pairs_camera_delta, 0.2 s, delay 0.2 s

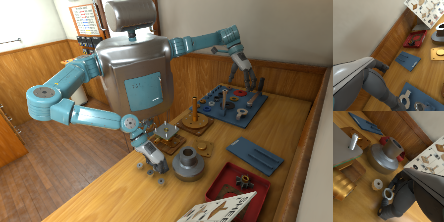R -34 236 684, 9 84 53, 75 30 -59, 19, tips 16 19 106, 18 63 107, 6 44 74. L 332 -122 777, 9 84 54, -43 -45 78, 96, tips 15 12 123, 24 -106 124, 6 -106 125. Base. Camera 1397, -9 -84 -54

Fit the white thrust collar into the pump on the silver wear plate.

R: position x=+0 y=+0 z=+0 rotation rx=-0.1 ry=+0.0 rz=+0.0 grip=-3 thumb thumb_x=+0 thumb_y=+2 thumb_z=-1 index index_x=+0 index_y=-3 index_z=-1 middle middle_x=+0 middle_y=+0 middle_z=+0 | L: thumb thumb_x=+0 thumb_y=+0 thumb_z=+0 index index_x=+0 index_y=+1 index_z=+0 middle middle_x=+0 middle_y=+0 middle_z=+0 | base forward=+0 left=+0 turn_left=+0.0
